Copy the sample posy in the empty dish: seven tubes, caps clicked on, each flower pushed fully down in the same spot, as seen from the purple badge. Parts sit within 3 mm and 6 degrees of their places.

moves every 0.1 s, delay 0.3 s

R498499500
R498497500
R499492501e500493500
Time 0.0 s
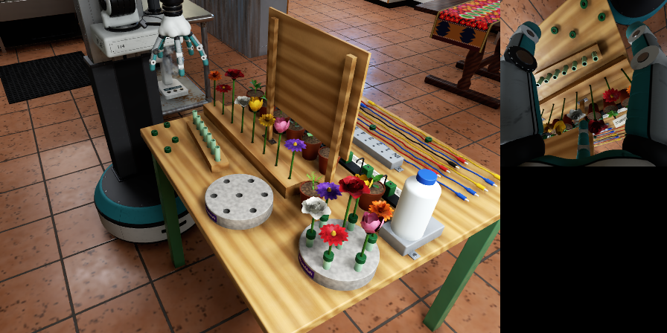C538 R445618548500600500584500554158t500410647i585472647m553573647r447573647l415472647e390508620

R499486501e500486500
R499480501e500480500
R498476500e499479501
R498473500e499478502
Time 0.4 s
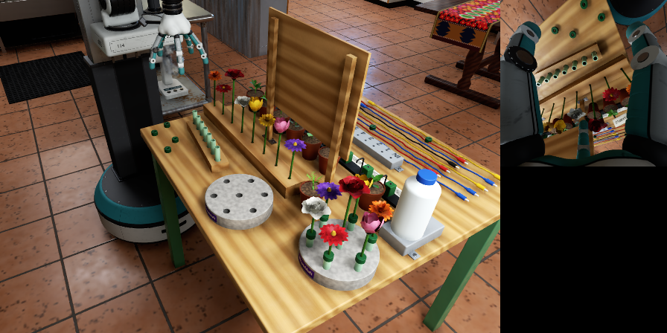C538 R445615548500600500584500554158t500410647i585472647m553573647r447573647l415472647e390507620

R498475500e499478501
R498477501e500478500
R499478501e500478500
R499478501e500479500
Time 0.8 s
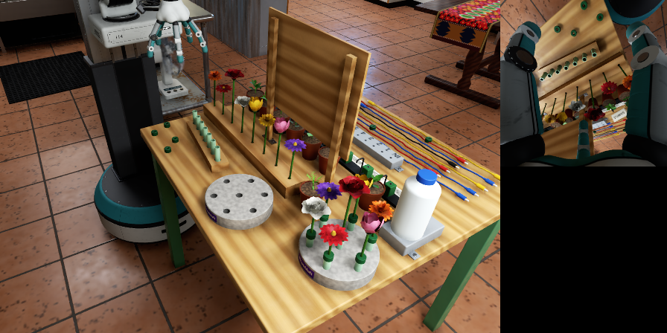C538 R445605548500600500584500554158t500410647i585472647m553573647r447573647l415472647e390498621

R498478500e500479500
R498479500e500479500
R498478500e500479500
R499479501e500479500
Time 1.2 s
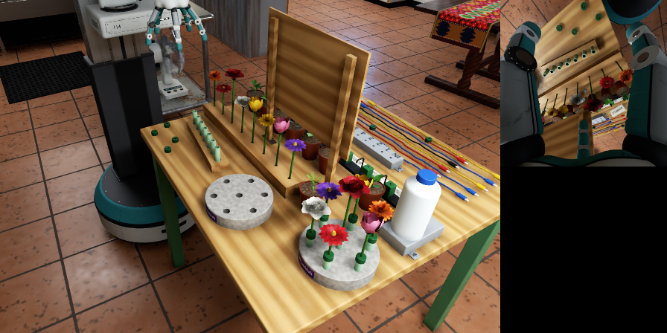C538 R445596548500600500584500554158t500410647i585472647m553573647r447573647l415472647e390489621

R499478501e500479500
R498479501e500479500
R498479500e500479500
R498483500e501480498
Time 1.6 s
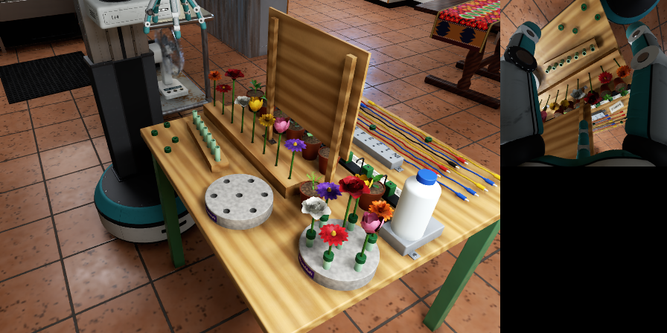C538 R445587548500600500584500554158t500410647i585472647m553573647r447573647l415472647e390480621

R498488500e502484498
hold
hold
hold
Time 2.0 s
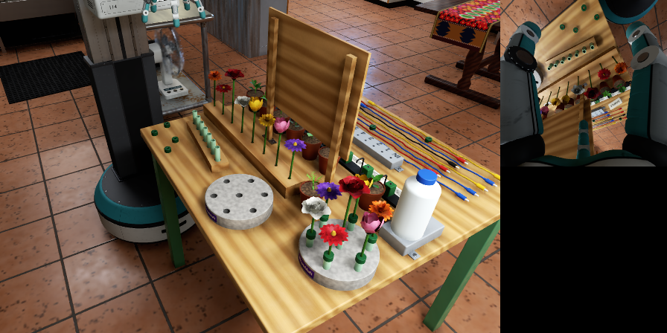C538 R445579548500600500584500554158t500410647i585472647m553573647r447573647l415472647e390469620

hold
hold
R491495497500502500500t500502500i498501500m499498500r501498500l502501500
R481493492500504500500t500505500i495502500m497496500r503496500l505502500
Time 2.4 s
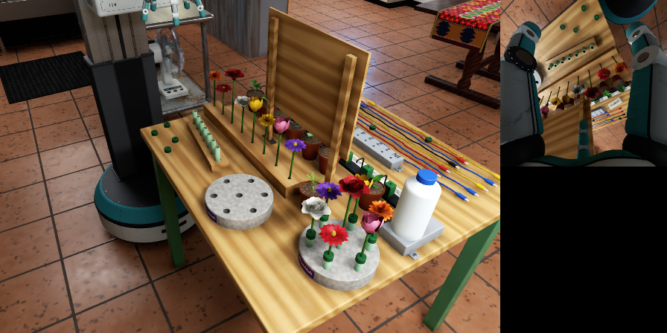C538 R445579548500600500584500554158t500410647i585472647m553573647r447573647l415472647e390469620

R469498486500506499500t500508500i492503500m495493500r505493500l508503500
R459507482500507499500t500510500i491503500m494492500r506492500l509503500
R455513479500508500500t500510500i490503500m494492500r506492500l510503500
R454516478500508501500t500507500i490503500m494492500r506492500l510503500
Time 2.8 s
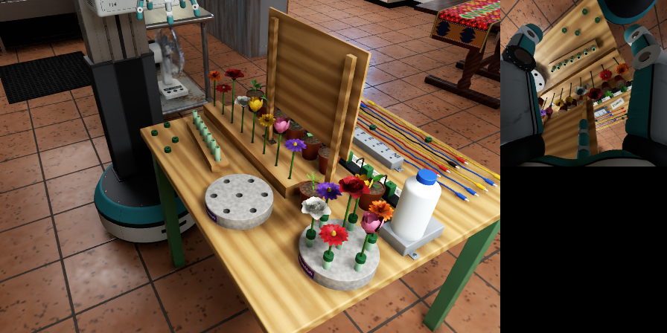C538 R438578545500600500587500550153t500415647i580474647m550568647r450568647l420474647e388469621

R455518478500509501500t500506500i490503500m494491500r506491500l510503500
R456519479499508500500t500505500i490503500m494491500r506491500l510503500
R456520480499508500500t500506500i490503500m494491500r506491500l510503500
R456521481499508501500t500507500i490503500m493491500r507491500l510503500
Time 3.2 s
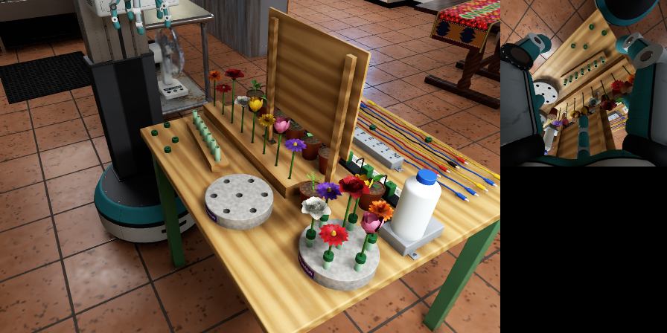C538 R419585536500600501592499539129t500426647i568478647m542558647r458558647l432478647e385470616

R457523480500508501500t500508500i489503500m493491500r507491500l511503500
R459524481500508500500t500508500i489504500m493491500r507491500l511504500
R462527482499507500500t500509500i489504500m493491500r507491500l511504500
R467528485499506501500t500509500i489504500m493491500r507491500l511504500
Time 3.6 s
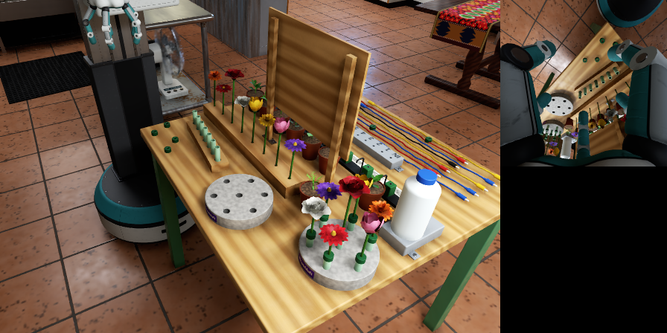C538 R401594527500600501596499528105t500435647i556482647m534547647r466547647l444482647e383472607

R478526491499505501500t500508500i489504500m493491500r507491500l511504500
R489520496t500509500i489504500m493490500r507490500l511504500
R496510500499501500500t500510500i489504500m493490500r507490500l511504500
Rt500511500i489503500m493490500r507490500l511503500
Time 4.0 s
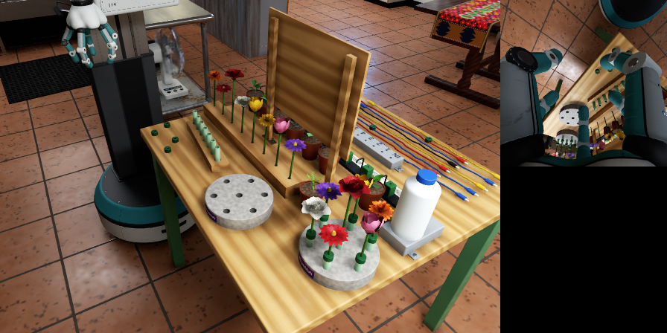C538 R388606520500600500598500519080t500445647i543486647m526537647r474537647l457486647e380477597

Rt500511499i489503499m493490499r507490499l512503499
R500499501t500511499m496495499r504495499
Rt500511500i494502500m496495500r504495500l506502500
Rt500511500i495502500m497496500r503496500l504502500
